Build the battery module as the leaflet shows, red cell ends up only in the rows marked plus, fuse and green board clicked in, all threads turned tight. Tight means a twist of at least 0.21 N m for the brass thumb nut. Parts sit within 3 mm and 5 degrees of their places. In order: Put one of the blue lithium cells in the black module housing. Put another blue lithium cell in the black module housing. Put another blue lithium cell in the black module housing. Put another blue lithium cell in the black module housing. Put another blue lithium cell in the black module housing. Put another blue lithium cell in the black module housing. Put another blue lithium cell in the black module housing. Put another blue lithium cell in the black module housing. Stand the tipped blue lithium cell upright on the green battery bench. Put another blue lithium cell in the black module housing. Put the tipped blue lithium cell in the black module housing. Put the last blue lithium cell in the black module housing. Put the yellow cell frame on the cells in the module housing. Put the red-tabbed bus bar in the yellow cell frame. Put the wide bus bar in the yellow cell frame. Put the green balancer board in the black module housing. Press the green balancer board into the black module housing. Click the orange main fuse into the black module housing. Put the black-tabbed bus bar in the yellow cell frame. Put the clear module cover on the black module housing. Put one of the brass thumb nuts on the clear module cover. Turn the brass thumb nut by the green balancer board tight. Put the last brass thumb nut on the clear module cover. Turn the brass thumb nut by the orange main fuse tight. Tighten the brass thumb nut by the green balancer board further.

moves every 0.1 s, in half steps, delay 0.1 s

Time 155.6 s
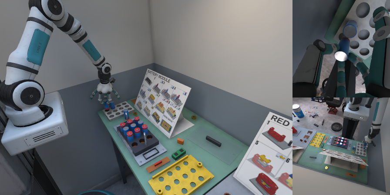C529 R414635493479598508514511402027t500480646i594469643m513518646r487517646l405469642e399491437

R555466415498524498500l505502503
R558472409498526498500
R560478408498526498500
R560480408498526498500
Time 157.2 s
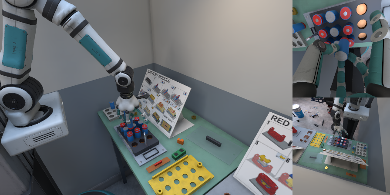C529 R466621416491598519440510421026t500480646i590471645m513518646r487517646l411471646e408480394

R546540461500522500500
R540552482502520498500
R531554495502518498500
R522544500502514500500
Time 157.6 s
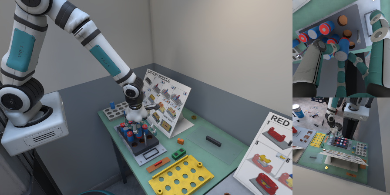C529 R476631409494598521427511432026t500480646i590471645m513518646r487517646l411471646e420485391

R510524501502508500500
hold
hold
hold
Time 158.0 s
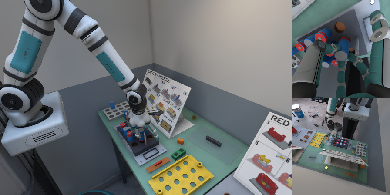C529 R478636409495597523424511436026t500480646i590471645m513518646r487517646l411471646e425489391

hold
hold
R498500502494500497500
R495502506486500497500
R495504508486502497500
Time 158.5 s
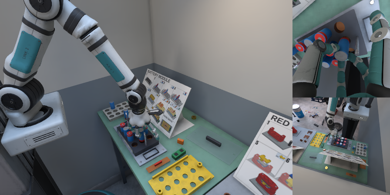C529 R478636410496598520424510436026t500480646i590471645m513518646r487517646l411471646e425489393

R496506504492500497500
R498508500t500515492m488489492r511488491
R498510498
R498510498
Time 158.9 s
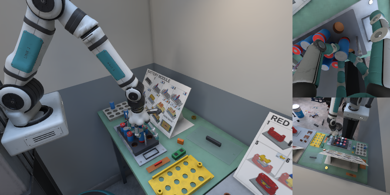C529 R477638411497599514424508435026t500480646i590471645m513518646r487517646l411471646e426490394

R498508498
R498508500
R498510500
R498510500
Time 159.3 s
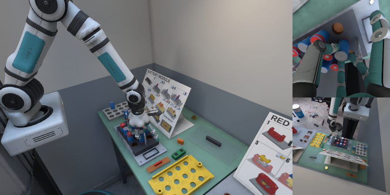C529 R477640410498599514424508435027t500480646i590471645m513518646r487517646l411471646e427491394

R498508498
R498508498
R498510500
R498510500
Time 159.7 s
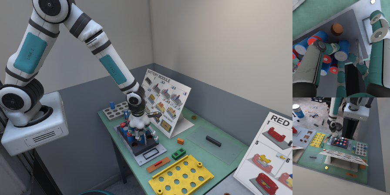C529 R477643410498599514424508435027t500480646i590471645m513518646r487517646l411471646e429492395

R498508500
R498508500
R498498500500500500500
hold
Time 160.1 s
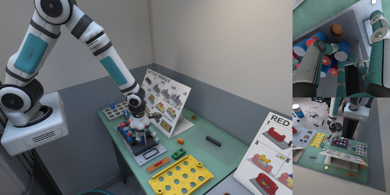C529 R478644410498599515424508435026t500480646i590471645m513518646r487517646l409471645e430493395

hold
hold
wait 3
R498502500
R498508500
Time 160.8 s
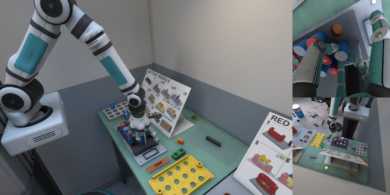C529 R478643410497599515424508435026t500480646i590471645m513518646r487517646l410471645e430493395

R496508500
R496508500
R498498500
hold
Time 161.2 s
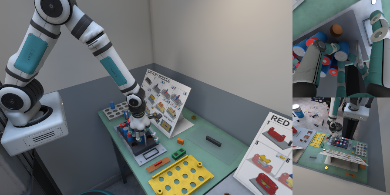C529 R478644410498599515424508435026t500480646i590471645m513518646r487517646l409471645e430493395

hold
hold
hold
hold
R496476500
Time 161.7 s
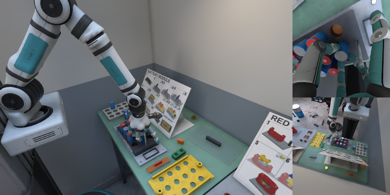C529 R478644410497599515424508435026t500480646i590471645m513518646r487517646l409471645e430493395

R496454500
R496458500m489488492r512488492
R498478500
hold
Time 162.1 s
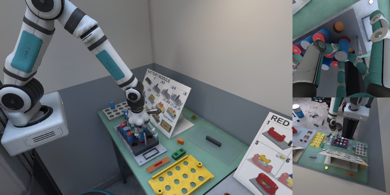C529 R477637411498599515424508435026t500480646i590471645m513518646r487517646l410471645e425489394

hold
hold
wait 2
R498500496
R498502496
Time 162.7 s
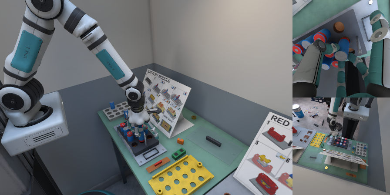C529 R477637411497599515424508435026t500480646i590471645m513518646r487517646l410471645e424489394

R498506496
R498508498
R498510498
R498510500
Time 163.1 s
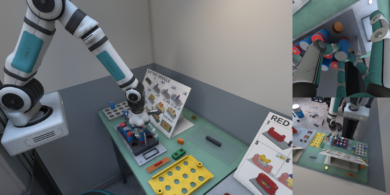C529 R477638410497599515424508435026t500480646i590471645m513518646r487517646l410471645e426490394

R498510500
R498508498
R498508498
R498510498
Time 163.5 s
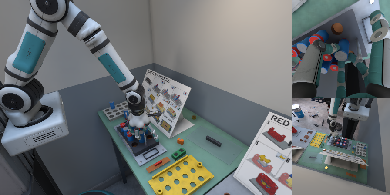C529 R477641410498599515424508435026t500480646i590471645m513518646r487517646l410471645e428491394

R498510500
R498510500
R498510498
R498508498
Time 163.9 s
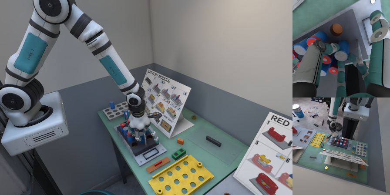C529 R477643410497599515424508435026t500480646i590471645m513518646r487517646l410471645e429492395

R496506498
R496506500
R498498500
hold
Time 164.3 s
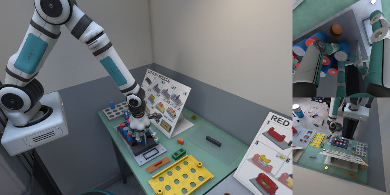C529 R478643410497599515424508435026t500480646i590471645m513518646r488517646l410471645e430493394

hold
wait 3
R496502498
R496506498
R496508500
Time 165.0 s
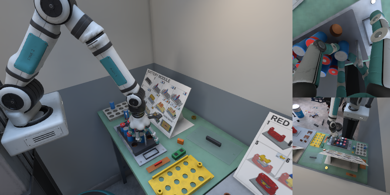C529 R478644410498599515424508435026t500480646i590471645m513518646r488517646l409471645e430493394

R496508500498500500500
hold
hold
R496502498t500509496m493493495r508493495l501500500
R496498498t500502499m499499499r501499499l501500500
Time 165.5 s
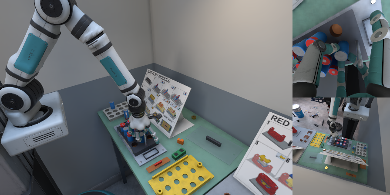C529 R478644410497599515424508435026t500479646i590471645m513518646r488517646l409471645e430493394

R496498498t500499500m500501500r500501500l499500500
R496494498l500500501
R496480498m500501500r500501500l500500501
R498464500t500500499r499501500l501500500
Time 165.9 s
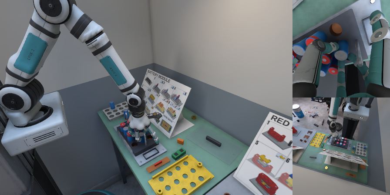C529 R477642410497599514424508435030t500477646i590471645m514519646r487519646l408470645e428492394

R495454510t500497499m502503499r497503499
R489454525498498498500t500492500i510497494m504505500r496506500l492497495
R481456550496492498500i513496492l484495490
R472462576496490500500t500495501i513496492r497504501l484495489
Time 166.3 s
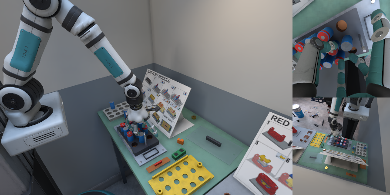C529 R475633416498599513426508433041t500471646i597469641m517523646r484523646l402468641e420486397

R467470589494488499500i512496491l487496490
R464476595494488497500i511496492l492497493
R464482597496488498500i509497493l494498495
R464486595496486500500m500501500
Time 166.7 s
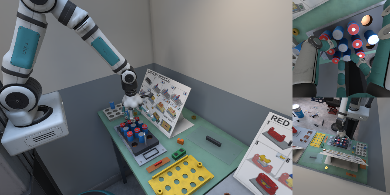C529 R468627436499600508432505427045t500469647i611464631m518524646r482525647l389464631e413484406

R464492595496486500500
R460502594494486497500
R458516592494484497500
R455530586496482500500
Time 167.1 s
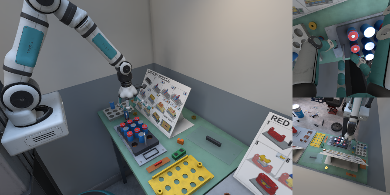C529 R460628457500600503441502419045t500469647i612464630m518525646r482525647l387463629e410486416

R454540576496484500500i501500499
R455544566496488500500
R463540550498490498500
R472528533500494498500i502499498
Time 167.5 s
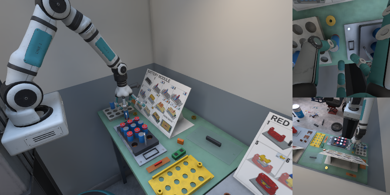C529 R451637472500600499450499414045t500469647i611464631m518525646r482525647l387463629e411492429

R485514512
hold
R500498498i500500499
hold
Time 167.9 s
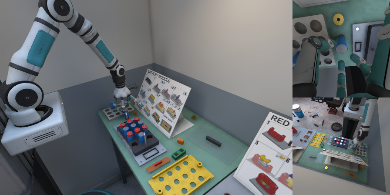C529 R449640474501600499450500413045t500469647i613463629m518525646r482525647l387463629e411493431

R500500498500498500500t500502500m500499500r501499500
R500512498500498502500t500505500m498496500r503496500
R502522498502498502500t500505500
R502524496t500505500m497496500r503496500
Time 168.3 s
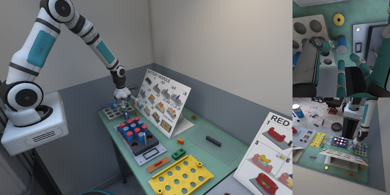C529 R450641474500600499451499413040t500472647i612464629m517523646r483523647l387463629e411494431

R498520496t500505500m497496500r503496500
R498512498t500505500r503496500
Rt500505500m497496500r503496500
Rt500505500m497496500r502498500
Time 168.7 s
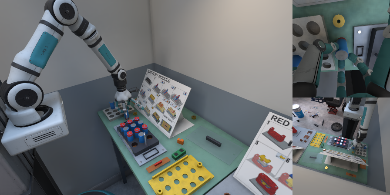C529 R450645474500600500452500413029t500479647i612463629m514519647r487519647l387463629e414496433

Rt500506497i500500501m497496498r504495497l501500501
Rt500512493i498501503m493491494r507490494l504501503
Rt500515491i495502505m492489492r509488492l507502506
Ri494502505
Rt500514492i494502505l506502505
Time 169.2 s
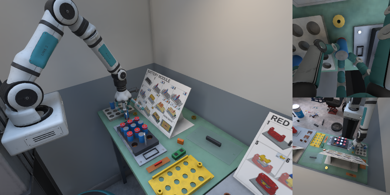C529 R450645474500600500452500413027t500480646i611464631m513518646r487518647l391464633e414497433

R498494496i494502505l506502505
R498490496i494502505m492490494l506502505
R500474498i494502504l506502504
R500456496t500515491i494502504m491489493l503501502
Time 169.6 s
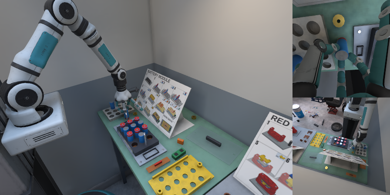C529 R450645474500600500452500413027t500480646i604466637m514518646r487518646l398467638e413496433

R506432483500498500500i494502504r509488492
R511416467500496500500t500516491i494502504m490488493r510487492l502501501
R519410452500494500500
R522416442500492500500l503501502
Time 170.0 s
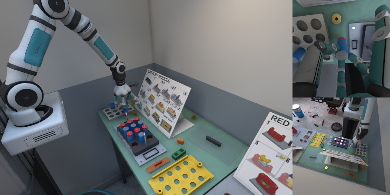C529 R452629470500600500453500412026t500480646i596469642m514518646r487518646l402468641e406486421

R525424432500492502500i499500500m490488492l504501502
R526434426500490502500
R526452420498490500500
R525470416498490500500i498501501l502501501
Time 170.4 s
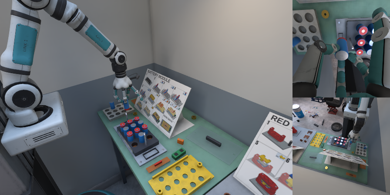C529 R456615457499600501459500409026t500480646i594470643m513518646r487518646l406469643e402480411

R524486408498490500500
R524498402498490500500i497501501l502501501
R525510398498490500500
R524518400498490500500i497501501l502501501
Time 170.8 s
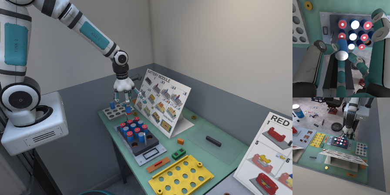C529 R462612435499600500466500406026t500480646i591471644m513518646r487518646l408470644e400477401

R522522402498488498500
R522528404498488498500
R517536411498488500500
R514544425498490500500
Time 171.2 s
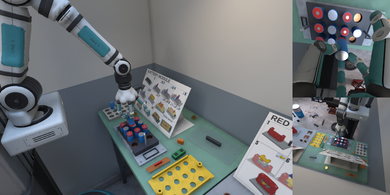C529 R467618415500600499475499403026t500480646i589471645m513518646r487518646l410471645e405478396

R507552448500490500500
R503558468500490500500
R500556484500492498500
R497544494500494498500
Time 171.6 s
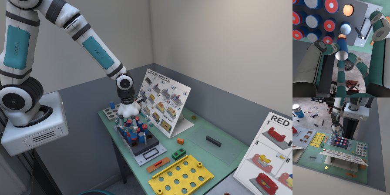C529 R469630405499600500482499402026t500480646i589471645m513518646r487518646l410471645e415483395

R496524498
hold
hold
hold
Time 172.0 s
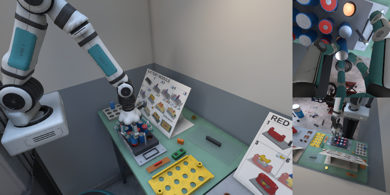C529 R468635404500600500484500401026t500480646i589471645m513518646r487518646l410471645e418484395

R496500498
R494502497
R494504497
R496506500
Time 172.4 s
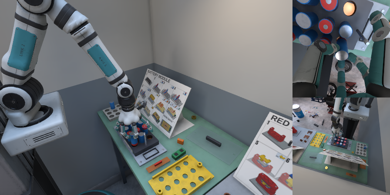C529 R468635404500600500484500401026t500480646i589471645m513518646r487518646l410471645e418485395

R498508500t500515491m489489492r510487491l501500500
R498508498
R498510498
R498510498
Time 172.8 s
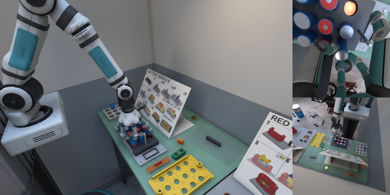C529 R468638404500600500484500401026t500480646i589471645m513518646r487517646l411471645e420486396

R498508498
R498508498
R498510500
R498510500
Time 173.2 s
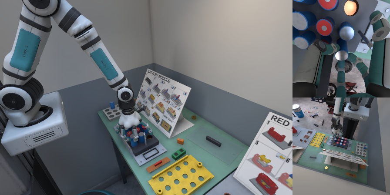C529 R467640404500600500484500401026t500480646i589471645m513518646r487517646l411471645e421487396

R498508498
R498508498
R498510498
hold
